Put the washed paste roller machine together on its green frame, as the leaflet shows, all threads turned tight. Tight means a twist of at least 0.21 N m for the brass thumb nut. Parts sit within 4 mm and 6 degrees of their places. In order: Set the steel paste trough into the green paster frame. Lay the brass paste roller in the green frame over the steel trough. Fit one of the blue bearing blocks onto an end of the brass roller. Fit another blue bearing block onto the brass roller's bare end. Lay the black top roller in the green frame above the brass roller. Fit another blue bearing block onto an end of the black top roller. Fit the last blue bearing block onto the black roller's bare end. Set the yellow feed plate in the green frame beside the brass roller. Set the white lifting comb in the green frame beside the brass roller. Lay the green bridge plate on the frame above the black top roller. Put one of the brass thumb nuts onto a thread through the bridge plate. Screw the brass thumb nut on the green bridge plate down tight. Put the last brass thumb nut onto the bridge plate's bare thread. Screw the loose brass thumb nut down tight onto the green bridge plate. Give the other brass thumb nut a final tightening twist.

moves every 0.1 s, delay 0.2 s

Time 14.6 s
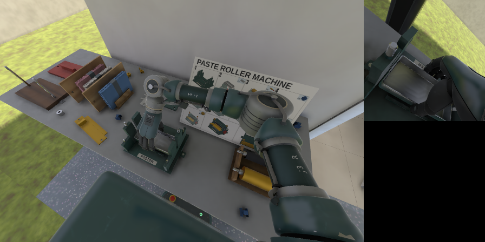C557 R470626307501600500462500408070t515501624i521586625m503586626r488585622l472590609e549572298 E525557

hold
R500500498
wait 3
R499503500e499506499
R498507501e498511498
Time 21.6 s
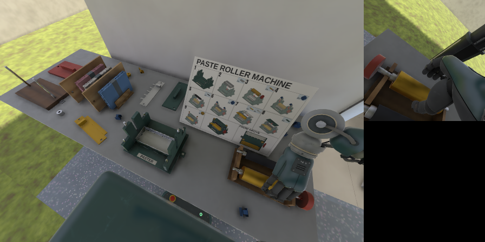C557 R574620266500600499458499409064t515507624i521586625m504587625r488587622l472590609e619561222 E525557

R499511499
hold
hold
Rt500503500i500497500m500497500r499498500l500498500
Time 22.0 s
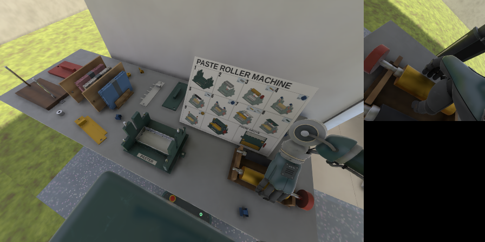C557 R574629265500600500458499409064t515507624i521586625m504587625r488587622l472590609e619564222 E525557

Rt500505500i500495500m500495500r499495500l500496500
Rt500505500i500495500m500495500r500495500l500496500
Rt500505500i500495500m500495500r500495500l500495500
Rt500504500i500495500m500495500r500495500l500495500
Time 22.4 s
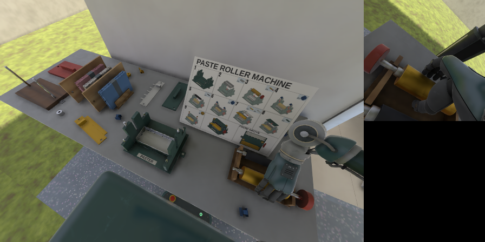C557 R574629265500600500458500409059t515510624i521583625m504584625r487585622l473587609e619564222 E525557

Rt500504500i500495500m500495500r500495500l500496500
Rt500504500i500495500m500495500r500495500l500496500
Rt500499500i500501500m500498500r500495500l500496500
Rt501512498i500494499m500498499r500495500l500494500
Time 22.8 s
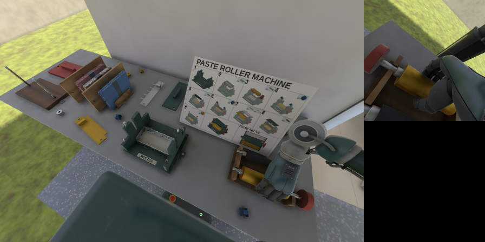C557 R574629265500600500458500409048t515515624i521577625m504578625r487578622l473581609e619564222 E525557

Rt502525495i500488498m500495498r500497499l500496500
Rt503535491i500483497m500491498r500495499
hold
R499498500t502534490i499481496m500489498l500498500
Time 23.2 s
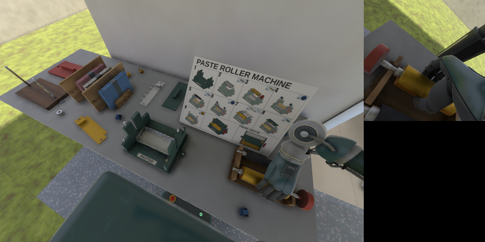C557 R574629265500600500458500409045t515516624i521576625m504576625r487576622l473575609e619564222 E525557

R498488500r501495499
R498475500l500498500
R498468500
R496466501e501485499
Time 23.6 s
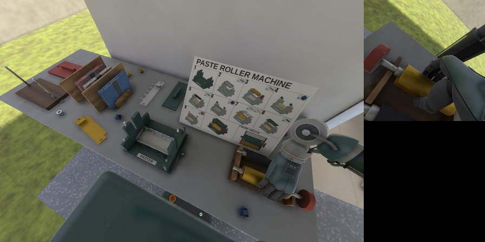C557 R573626265500600500459499409044t515517624i520576625m504576626r487576622l473573609e619563222 E525557

R488471504500501500500
R478476508
R465479513
R454479518
